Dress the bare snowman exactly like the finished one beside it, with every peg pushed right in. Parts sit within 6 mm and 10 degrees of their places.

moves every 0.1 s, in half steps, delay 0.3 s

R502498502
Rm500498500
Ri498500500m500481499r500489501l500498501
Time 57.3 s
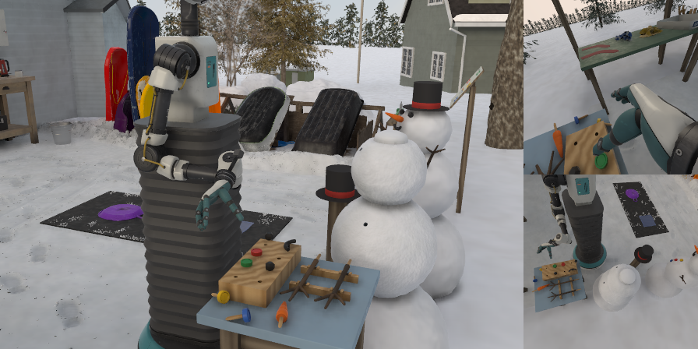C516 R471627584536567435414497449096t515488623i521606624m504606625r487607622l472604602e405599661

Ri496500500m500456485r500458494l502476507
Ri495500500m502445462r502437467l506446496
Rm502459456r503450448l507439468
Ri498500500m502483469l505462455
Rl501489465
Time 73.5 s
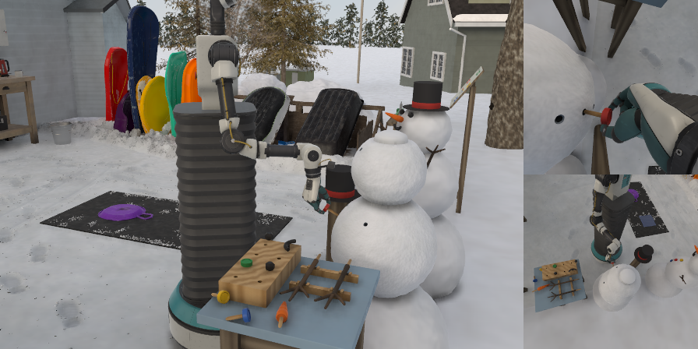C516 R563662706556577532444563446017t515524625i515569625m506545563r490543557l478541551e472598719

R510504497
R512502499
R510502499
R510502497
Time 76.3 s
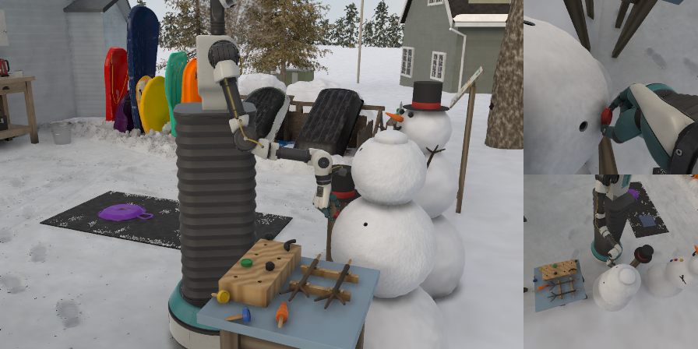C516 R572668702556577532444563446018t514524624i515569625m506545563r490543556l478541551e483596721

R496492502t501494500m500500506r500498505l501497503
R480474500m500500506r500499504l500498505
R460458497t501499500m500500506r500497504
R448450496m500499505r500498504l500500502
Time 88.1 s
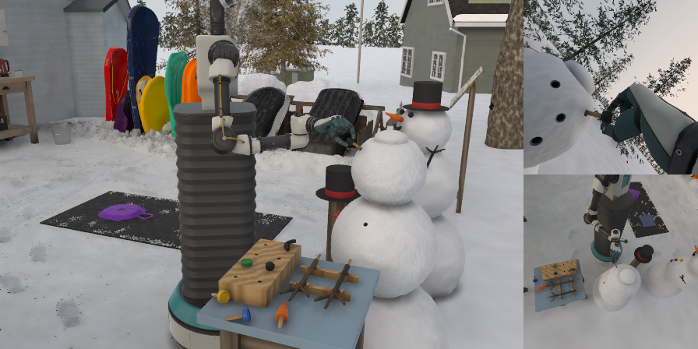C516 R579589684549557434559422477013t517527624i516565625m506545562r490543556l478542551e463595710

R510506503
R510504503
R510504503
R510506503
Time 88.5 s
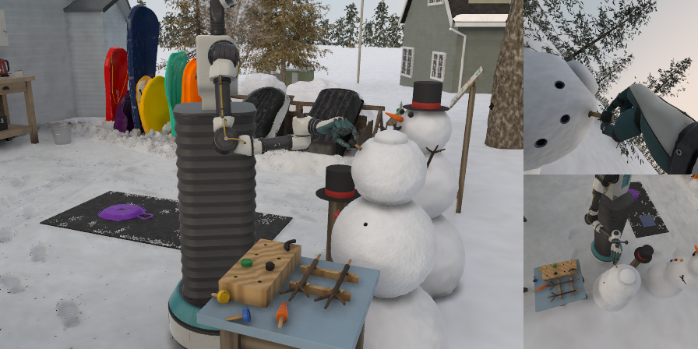C516 R581591684549557434559422477013t517527624i516565625m506545562r490543556l478542551e465596711

R510506503
R510504503
R510504503
R510504503
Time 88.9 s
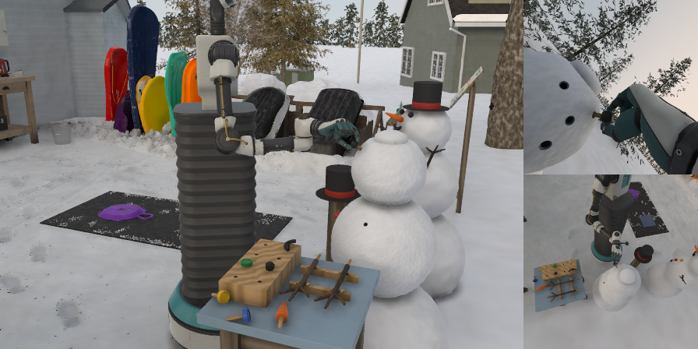C516 R583592684549557434559422477013t517527624i516565625m506545562r490543556l478542551e467596712

R510504501t501517495
R510504501
R510504503
R510504503
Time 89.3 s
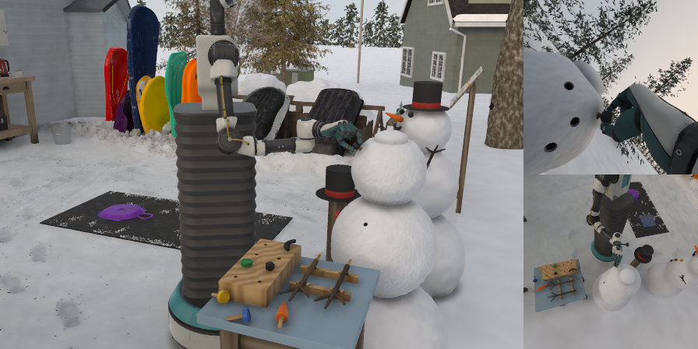C516 R585594684549557434559422477013t516527624i516565625m506545562r490543556l478542551e469596713

R510504503
R510506503
hold
R500498502
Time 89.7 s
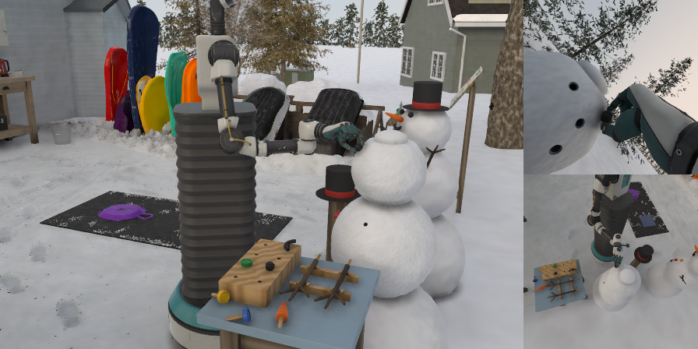C516 R587595684549556434559422477013t515527624i516565625m506545562r490543556l478542551e470597714

hold
R500498500
hold
hold
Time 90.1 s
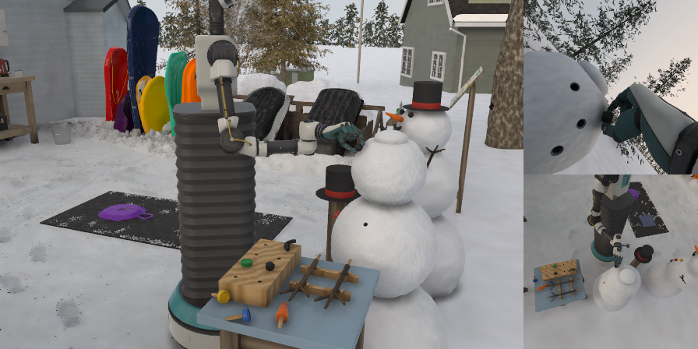C516 R587595684549556434559422477013t515527624i516565625m506545562r490543556l478542551e470597714

hold
R500500502t502509498i501492498
Rt499500500i500499500
R500502502t500498500i500502500
R500500502t500496500i500504500
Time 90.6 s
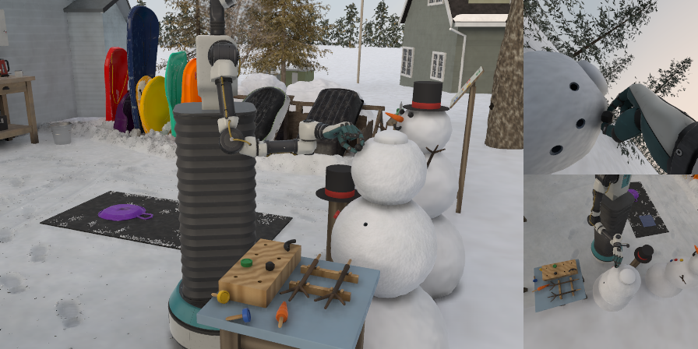C516 R587595684549556434559422477013t515527624i516565625m506545562r490543556l478542551e470596714

Rt500493500i500508500m500499503r500499502l500499501
R496494504t500494500m500499506r500498504l501497503
R481478514t500497500r500499503l501498506
R462460525i499501500m500500506r500499506l500499503
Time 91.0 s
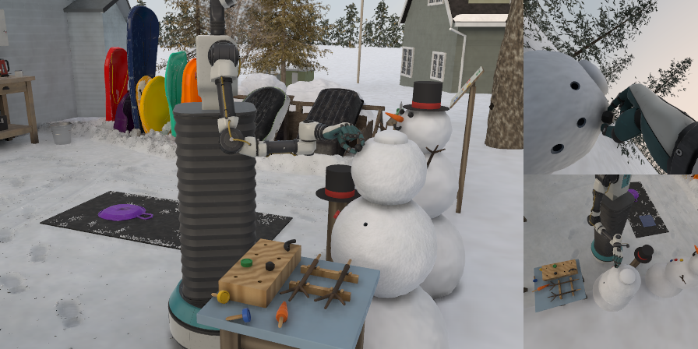C516 R587596684549557434559422477018t515524624i516569626m506545562r490543556l478542551e470597714

R452452530m500500506l500500502
R454456528r500499505l500500502
R471472519m500500503r500500502
Rr500500502
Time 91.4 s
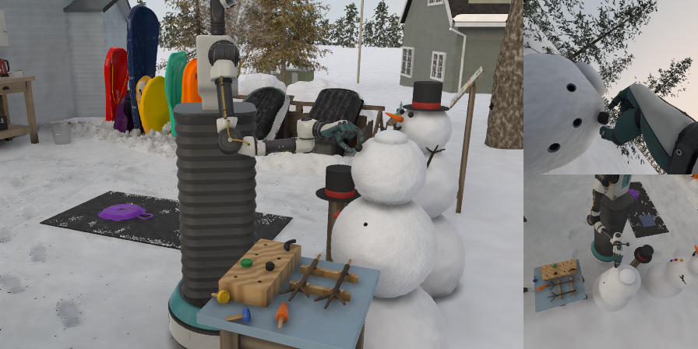C516 R582591687549557434559422477024t515519624i515574626m506544570r490541562l478540555e465597715

Rl500500502
hold
hold
R484510481501502508500t500503500i500496499l501499501
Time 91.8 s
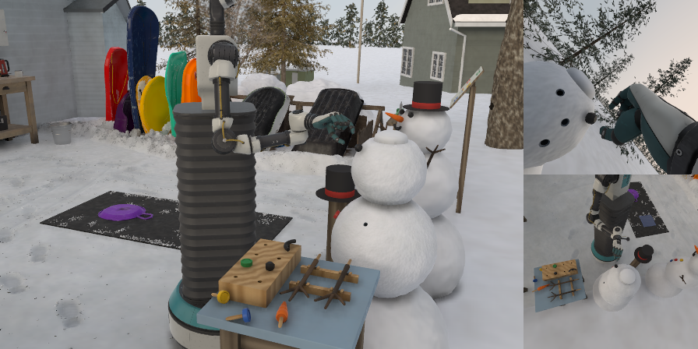C516 R577587690549557434559422477024t515519624i515575626m506544574r490540566l478540557e463598716

R468524459499504516500t501508499i501491498m500500498r500500498l501500499
R454540436500506524500t500503500i500496500m500499500r500499500l501500500
R449552426500506528500t500499500i500502500m500500501
R449560420501506532500i500504501r500500501l500500501
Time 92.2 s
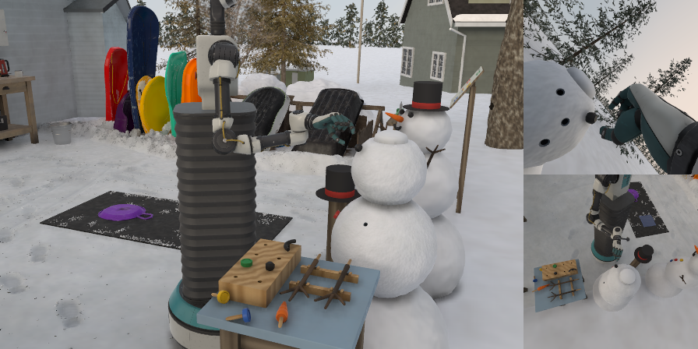C516 R575589686546559433562425477019t515522624i515571625m506544573r490540566l479539559e460596711

R449562420501506534500
R451562420501508534500
R451564420501508534500
R451564420503508536500
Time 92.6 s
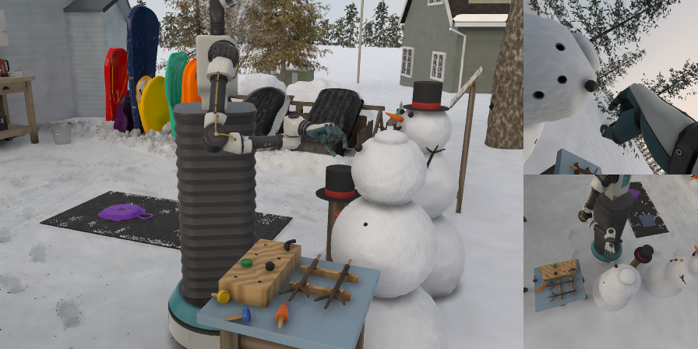C516 R566599673533566433573437474021t515522624i515572625m506544574r490540566l479539559e453586695

R449564420503506536500
R447562420503506534500
R447560420503506534500
R445558418505506534500
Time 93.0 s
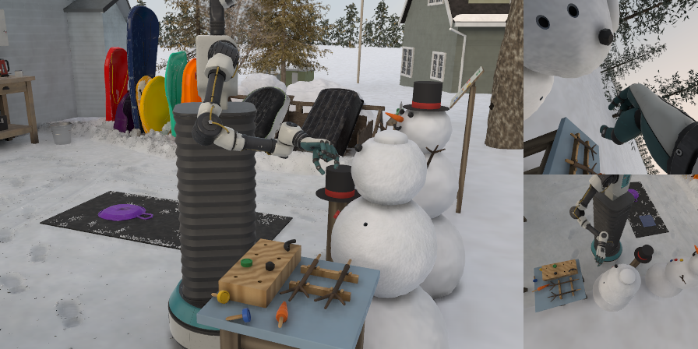C516 R554614655511573433586459469021t515522624i515573625m506544574r490540566l479539559e449574682

R443556419505506534500
R441554419505506534500
R439554421505504534500
R441552427507504534500
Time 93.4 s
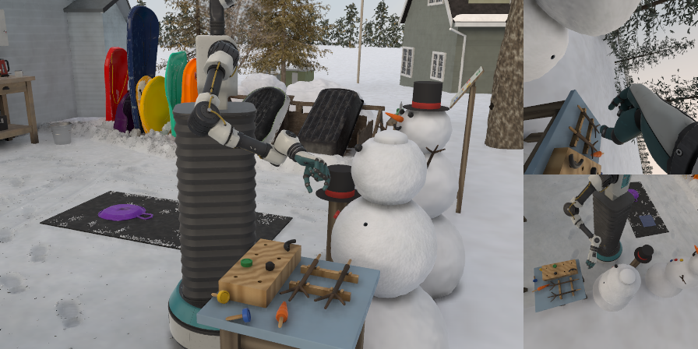C516 R543625641494576435591477465021t515522624i515573625m506544574r490540566l479539559e449564674

R444550435509502531500
R456544450508502525500
R467538465506500522500
R481524484505500514500
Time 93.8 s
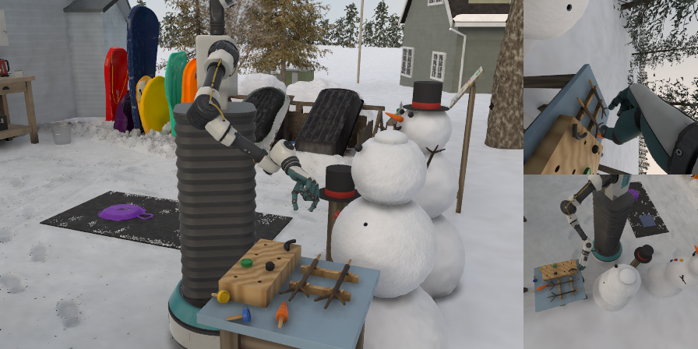C516 R531636625475575439592499462021t515522624i515573625m506544574r490540566l479539559e450561672

hold
hold
hold
R494520495
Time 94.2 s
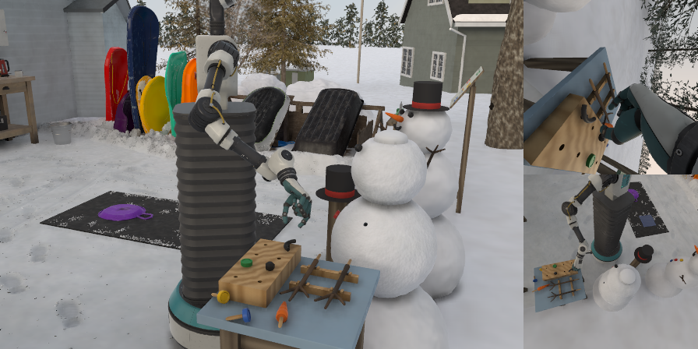C516 R524643619466574442592513462021t515522624i515573625m506544574r490540566l479539559e451564673

R487546489
R479564488
R481562488t500505500i500495500
R483552491498500500500
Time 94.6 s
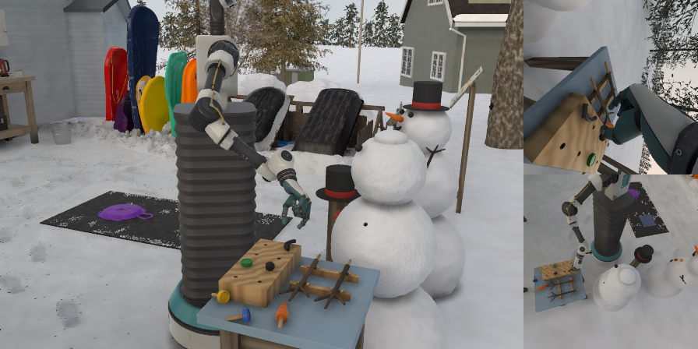C516 R523647618466574442592513462021t515522624i515573625m506544574r490540566l479539559e451568676

R488540495i500495500
R494520499t500503500i500495500
R498508498t500503500i500495500
Rt500503500i500495500
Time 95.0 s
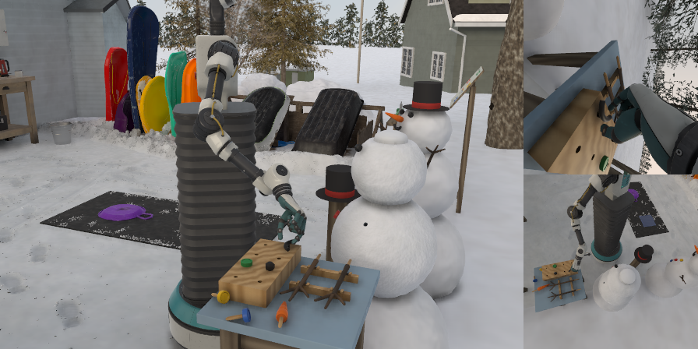C516 R520658615465574442592513462014t515526624i516568626m506544574r490540566l479539559e453576683

R496502500t500503500i499500500
Rt500504500
hold
Rt500504500i500501500
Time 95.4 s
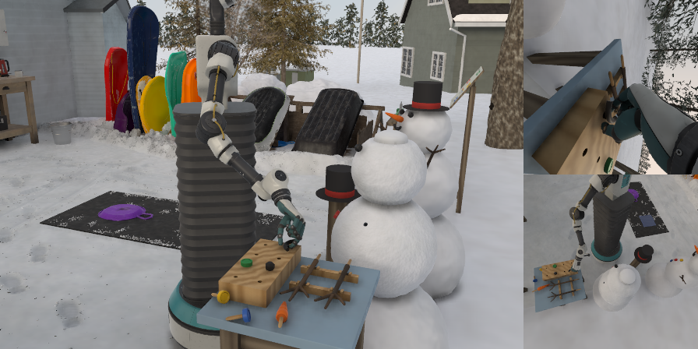C516 R520660615466574441592512462009t515529624i515564626m507544574r490540566l479539559e454577684

Rt500504500
hold
hold
Rt500505498i501493498m500500499r500500499
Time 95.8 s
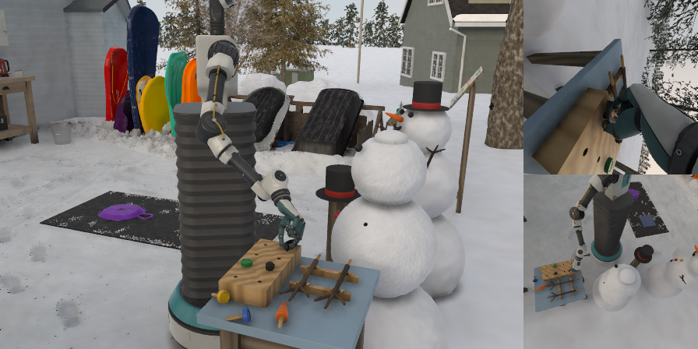C516 R520660615466574441592512462006t515533624i515565625m506544574r490540566l479539559e454577684

Rt501511496i502487496m500500497r500500497l500500497
Rt501515494i503482494
Rt501514495m500500497r500500497l501500497
Rm500500497r500500497l501501498
R496486502m500500497r500500497l501501498
